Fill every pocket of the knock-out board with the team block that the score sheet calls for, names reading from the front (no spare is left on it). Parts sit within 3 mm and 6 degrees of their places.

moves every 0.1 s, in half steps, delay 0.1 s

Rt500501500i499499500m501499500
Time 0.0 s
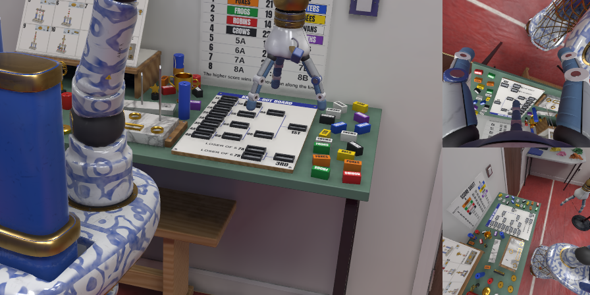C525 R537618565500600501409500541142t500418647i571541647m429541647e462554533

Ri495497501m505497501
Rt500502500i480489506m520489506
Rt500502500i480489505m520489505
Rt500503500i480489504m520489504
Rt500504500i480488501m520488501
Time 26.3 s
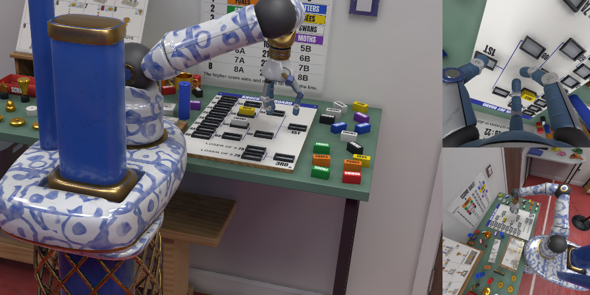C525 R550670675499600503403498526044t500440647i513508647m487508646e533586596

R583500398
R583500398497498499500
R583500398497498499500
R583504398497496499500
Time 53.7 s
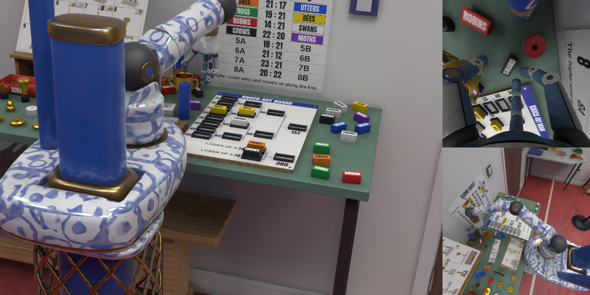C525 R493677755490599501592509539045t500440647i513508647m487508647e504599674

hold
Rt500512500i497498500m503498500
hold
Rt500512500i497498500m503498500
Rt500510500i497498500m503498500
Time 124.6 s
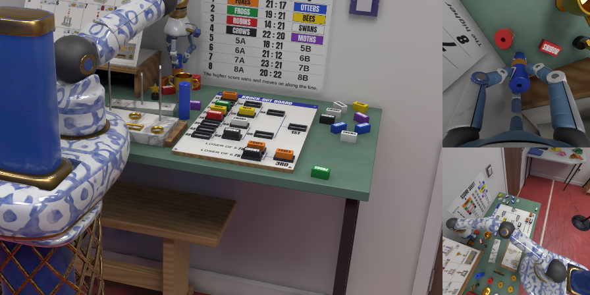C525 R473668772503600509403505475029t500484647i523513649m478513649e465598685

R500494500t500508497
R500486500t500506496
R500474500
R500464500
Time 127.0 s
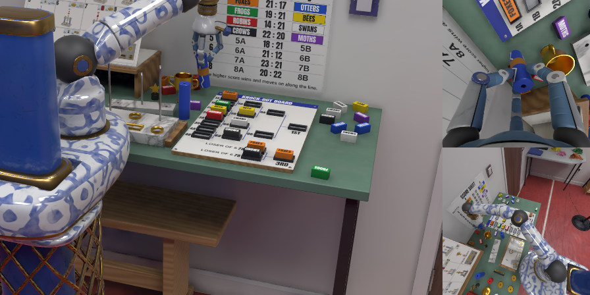C525 R495662753498600507403500475028t500487645i524514650m478513649e481591669

R500524500
R500512500501500502500
hold
R500500500500500500500
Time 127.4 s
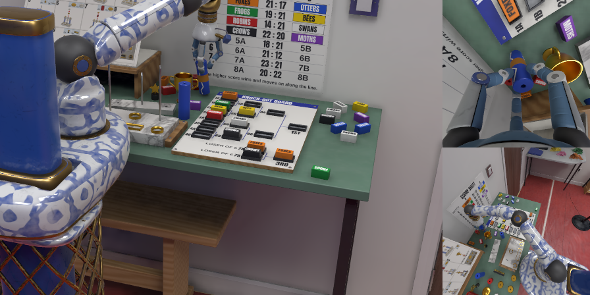C525 R495666753497600508403499475028t500487645i524514650m478513649e482593669

hold
hold
R502500499497500503500
R502500499496500506500
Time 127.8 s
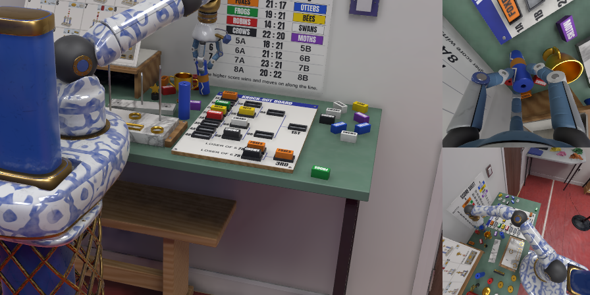C525 R495666753497600507403498475028t500487645i524514650m478513649e481594669

R504500500493500509500
R504500500492500512500
R503504503491500510500
R503504501493500509500
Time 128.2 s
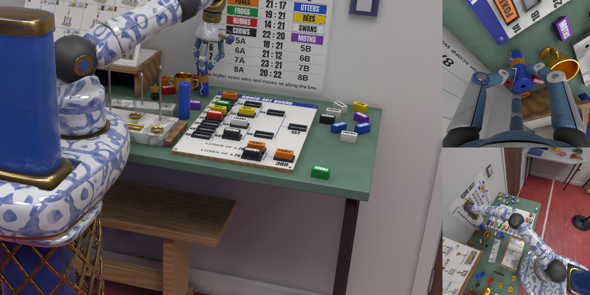C525 R496666753490599502404491476028t500487645i524514650m478513649e480598673

R502502499
hold
hold
hold
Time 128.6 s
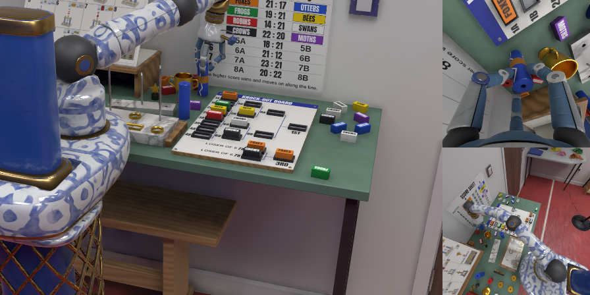C525 R496667753487599500404487476028t500487645i524514650m478513649e478602676

hold
R500500500
R500504500
R500506500
R499506498
hold
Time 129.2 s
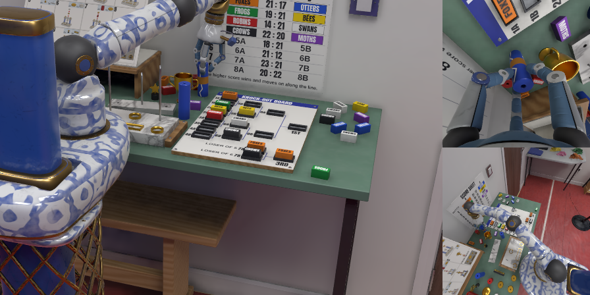C525 R496668753487599500404487476028t500487645i524514650m478513649e478602676

R500498500
hold
hold
hold
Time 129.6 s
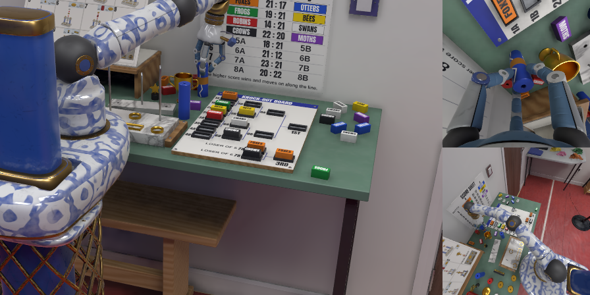C525 R496668753487599500404487476028t500487645i524514650m478513649e478602676

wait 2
Rt500496499i505503500m496503500
Ri504502500m496502500
Rt500496499i504502500m497502499
Rt500495500i505503500m496502500
Rt500493500m495503500
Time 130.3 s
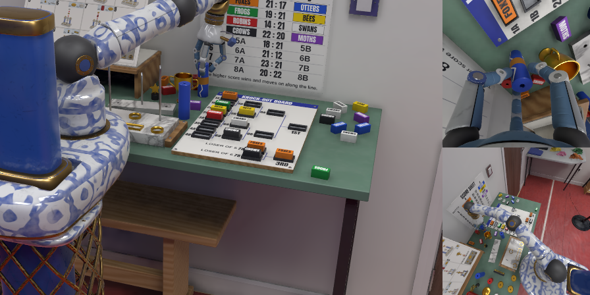C525 R496668753487599500404487476036t500483644i527516650m475515649e478602676

Rt500494501m495503500
Rt500495502i502501499m497501499
Rt500497502i503501499m497501499
Rt500498501i503501499m497501499
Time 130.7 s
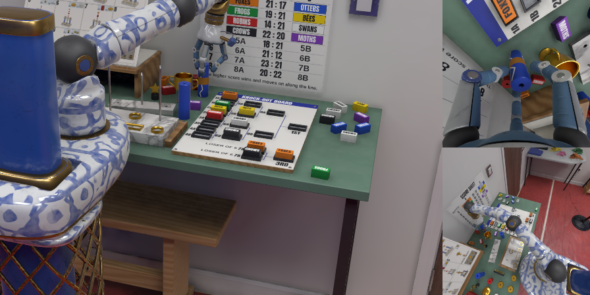C525 R496668753487599500404487476048t500475646i531519649m470518648e478602676

Ri502501499m497501499
Rt500499500
Ri500500499
Rm500500499
R500494500i499500498
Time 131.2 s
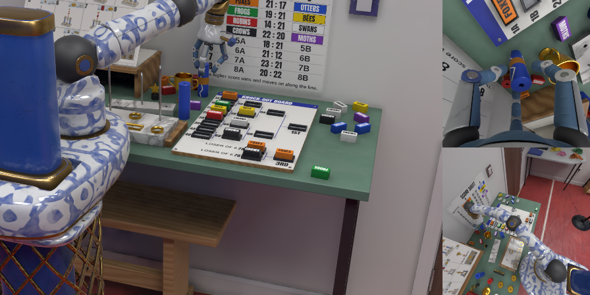C525 R496668753487599500404487476052t500474646i533519648m467519647e478602676

R500488500i499500499
R498480501499500498500
R497472499
R499470498500500496500
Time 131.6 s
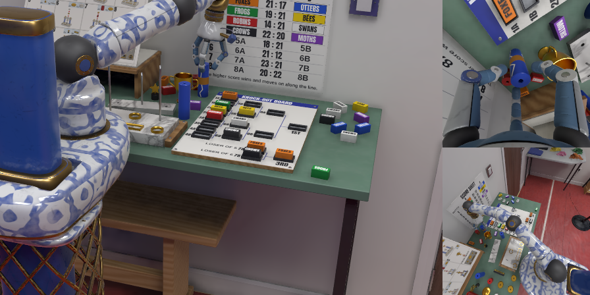C525 R496664753488599499404488476051t500474646i532519647m468518646e477600676

R499470498501500493500
R500476500501500493500
R500484500500500494500
R500492500
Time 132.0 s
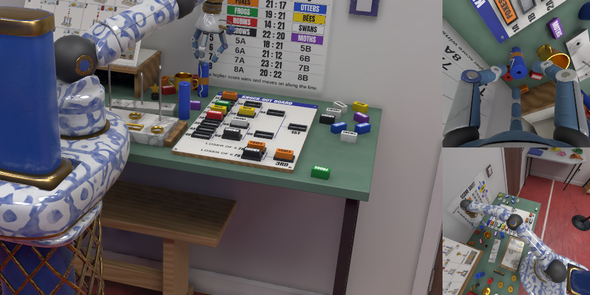C525 R496659753493600500403493476052t500474646i532519647m468518646e477596675

hold
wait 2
Rt500504502i496497501m493504501
hold
Rt500504501i496497500
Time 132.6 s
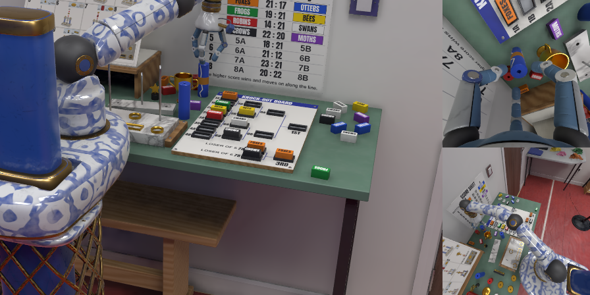C525 R496658753493600500403493476051t500475647i531518647m465520647e477596675

Rt500506500i495497500m495503500
Rt500507499i495497499m495503499
Rt500507499i495497499m495503499
Rt500505499
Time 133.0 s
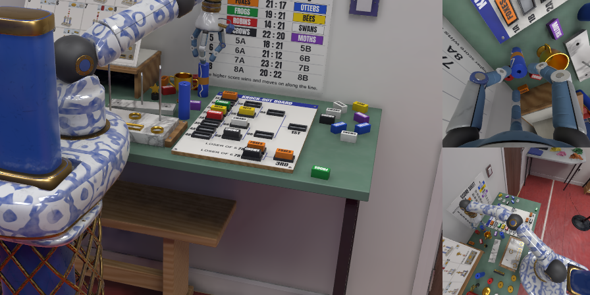C525 R496658753493600500403493476046t500484647i525514647m458524647e477596675

hold
hold
R494492496500502500500
R484482492500508500500
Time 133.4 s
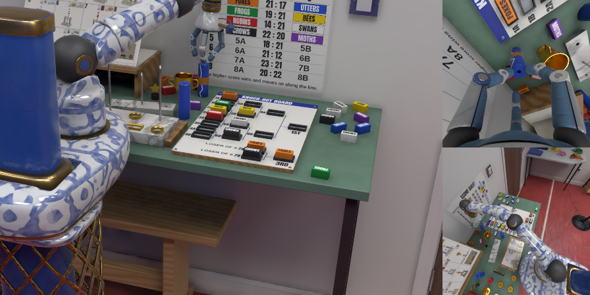C525 R496658753493600500403493476045t500486647i523513646m456525646e477596675

R459466485501520502500
R436458481502530506500
R418480491503542507500
R411514509504552509500
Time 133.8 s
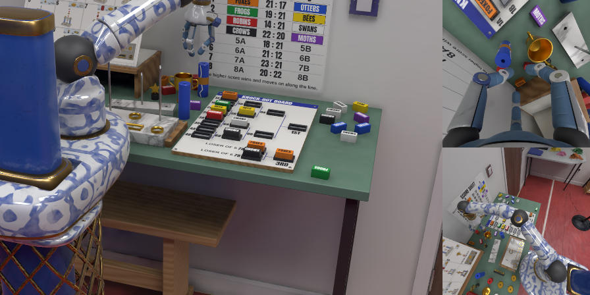C525 R485652750491600503401492493045t500486647i523513646m456525646e479587669

R418546538504556509500
R432562561504554509500
R449568575505548507500e467538555
R466562575506538504500
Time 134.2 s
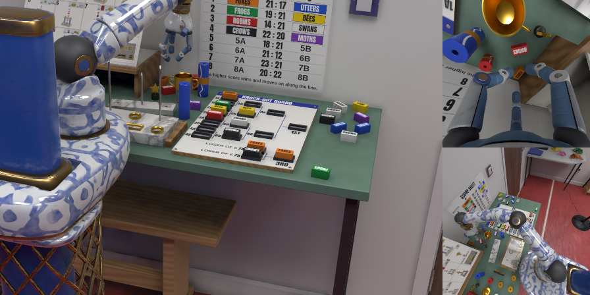C525 R468664762488599510408485535045t500486647i523513646m456525646e474589675

R481544553505524502500
R491528530503514501500
R498512512
hold
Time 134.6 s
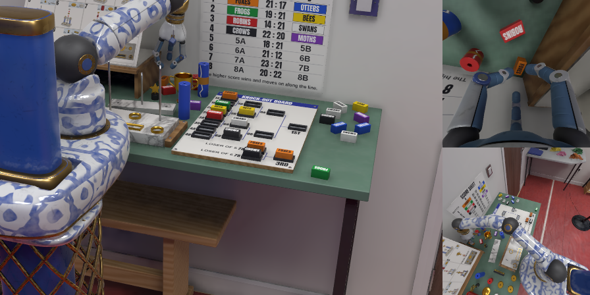C525 R465670769488598512413483546045t500486647i523513646m456525646e470595681

hold
hold
R498508501
R497518503
R495530504
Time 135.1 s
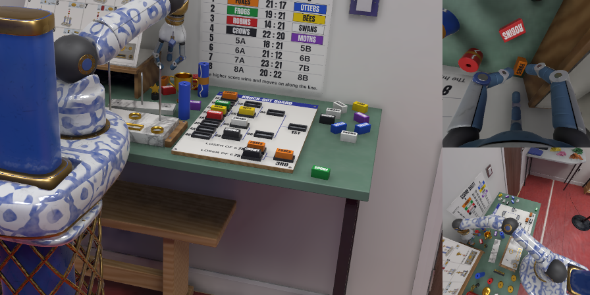C525 R465672770488598513413483546045t500486647i523513646m456525646e470596681

R495536504
R495532504
R496524502
R498512501
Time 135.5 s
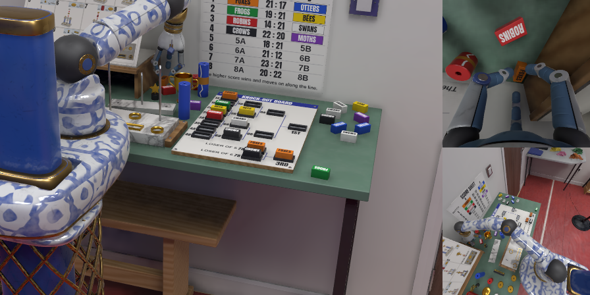C525 R464679770488598513413483546045t500486647i523513646m456525646e470600683

hold
R500500500
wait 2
R500502500
R500504500503500501500
R500510500
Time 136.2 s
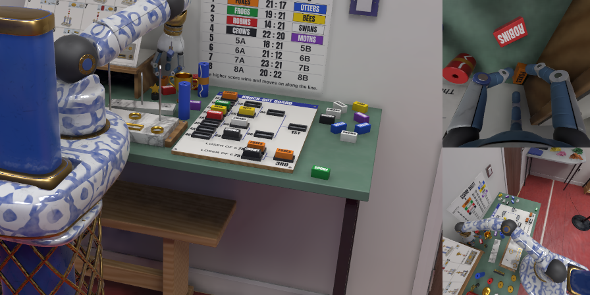C525 R464680770488598513413483546045t500486647i523513646m456525646e470600683

R500514500500500500500
R496518502
R496518502
R498516501
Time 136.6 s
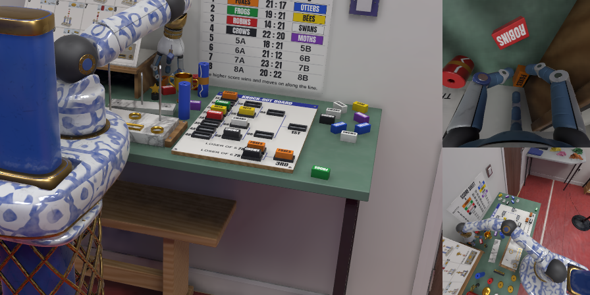C525 R463684771488598513413483546045t500486647i523513646m456525646e470602683

R498512501
R498508501
R500504500
R500502500
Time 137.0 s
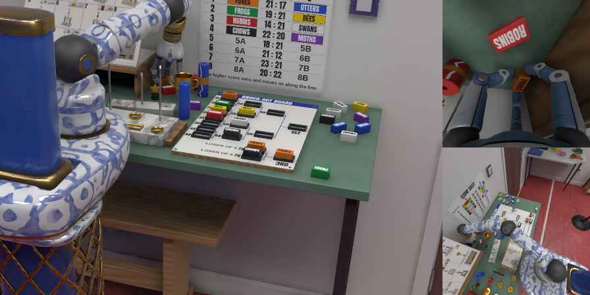C525 R463686771488598513413483546045t500486647i523513646m456525646e470603683

hold
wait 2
Ri497498501m506497500
hold
Ri497498501m506497500
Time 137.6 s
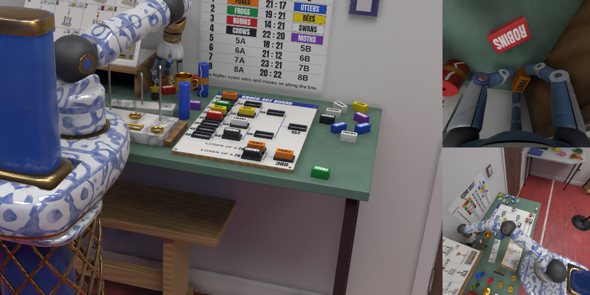C525 R463686771488598513413483546044t500486647i523513647m457525646e470604683

Ri497498501m505497500
Ri497498501m505497500
Ri497498500m505497500
Ri496499500m505497500
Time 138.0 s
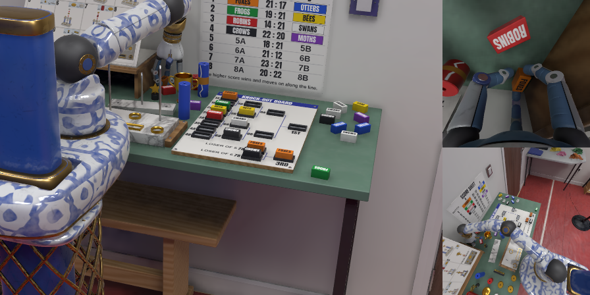C525 R463686771488598513413483546037t500486647i520511648m463521647e470604683

Ri495500500m506497500
Rm507497499
Ri495500499m508498499
hold
Rm509499499
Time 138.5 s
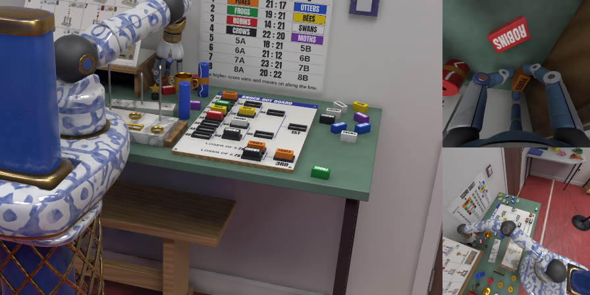C525 R463686771488598513413483546035t500486647i520510649m464520647e470603683

hold
R500496500
R502492499
R502484499
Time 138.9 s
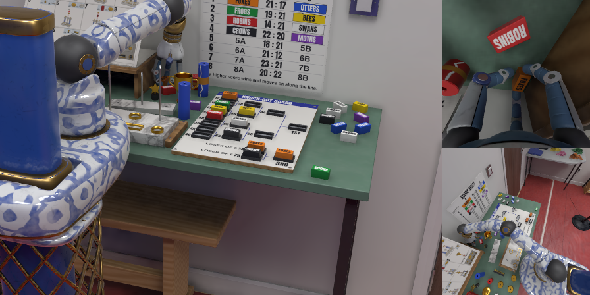C525 R463686771488598513413483546035t500486647i520510649m465521647e470603683

R504478498
R503472497
R503470497
R503472497
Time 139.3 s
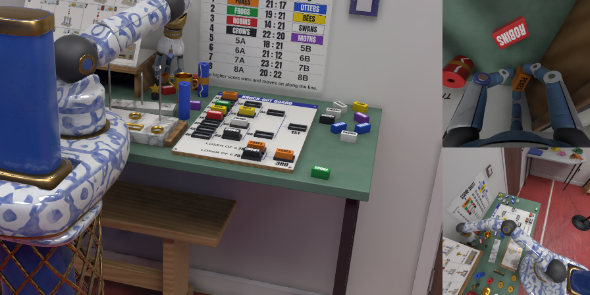C525 R464681770488598514413483546035t500486647i521510650m466521647e470600682

R504476498
R504482498
R502488499
R501494497
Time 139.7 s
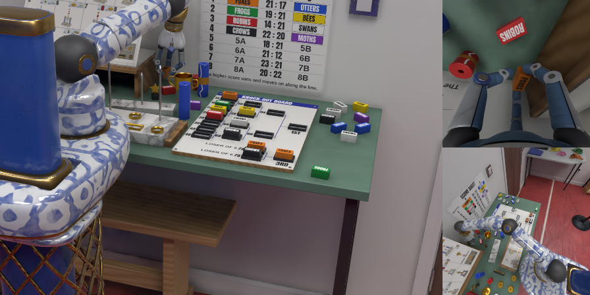C525 R465676770488598514413483546035t500486647i521510650m466521647e471598681

hold
R500498500
hold
R500498500
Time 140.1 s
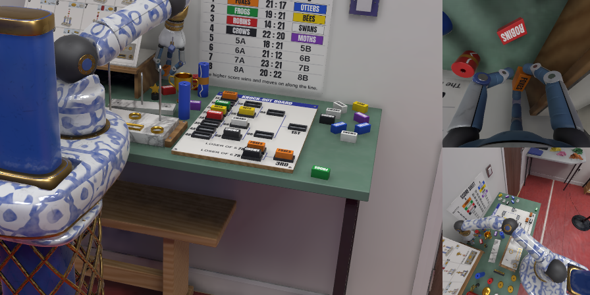C525 R465675770488598514413483546035t500486647i521510650m466521647e471598681

R503488492500502500500
R508474482500508500500
R522450458500522500500e521440457
R538430434498538501500e526416433
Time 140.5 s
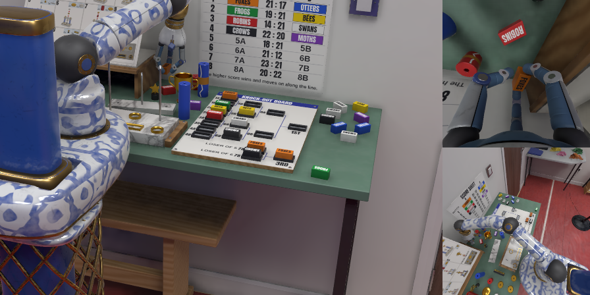C525 R466672767488598514415483550035t500486647i521510650m466521647e473591676

R554418412498550501500e527406413
R564418404498558501500e518406404
R572422407498562501500e505416409
R577432414496564502500e498434423
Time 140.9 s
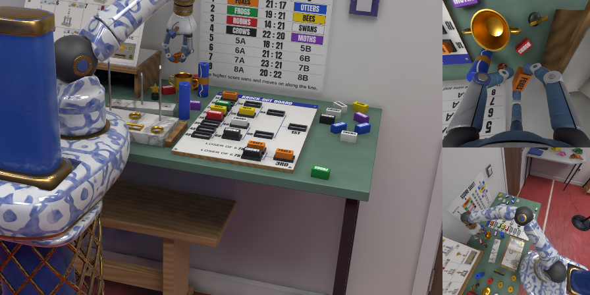C525 R478655749495598517440483578035t500486647i521510650m466521647e477571657

R583470424497564503500e499458442
R591512434497564503500e515488457
R598550444496564502500e532518472
R600570454498564501500e544540482
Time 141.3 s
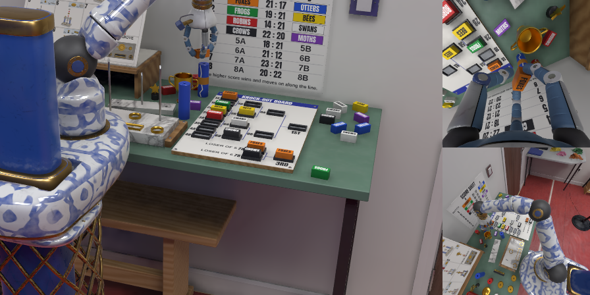C525 R497652734501599517483484597035t500486647i521510650m466521647e480567646

R605580461498564501500e551558487
R607580471498562501500e552572495
R598580481499554498500e544576506
R584574489499544498500
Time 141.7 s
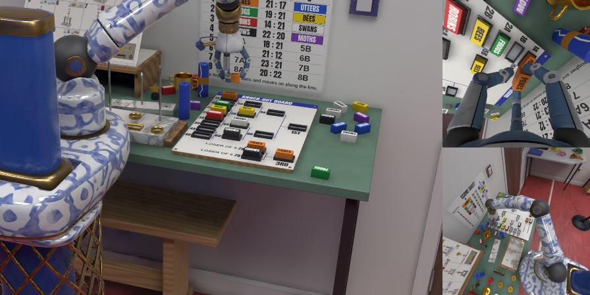C525 R520669726507599513529486595035t500486647i521510650m466521647e491582645

R554554495499528498500
R528530499501514497500
R512512502501506497500
hold
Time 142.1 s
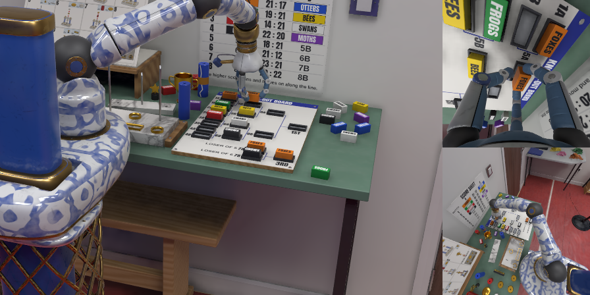C525 R530679725509599511546486588035t500486647i521510650m466521647e493589648

R500500500
hold
hold
hold
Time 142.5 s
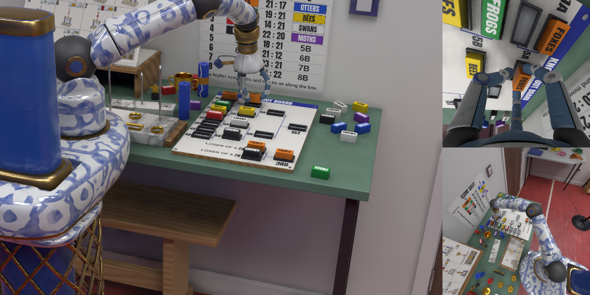C525 R530679725510599511547486587035t500486647i521510650m466521647e493589648

hold
R498500501
R498504501503500501500
R500508500
R500510500
